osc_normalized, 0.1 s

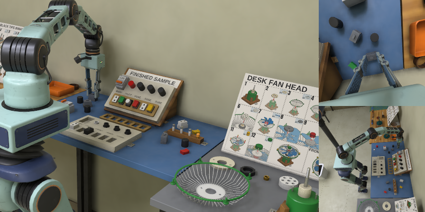R 649 283 39, 0 0 -100, -4 100 0, 31. Base. Camera -805 -987 704, 79 50 -35, 54 -84 5

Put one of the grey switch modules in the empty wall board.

[0.000, 0.000, 0.018, 0.000, 0.000, 0.000, 1.00, 0.000, 0.000, 0.000]
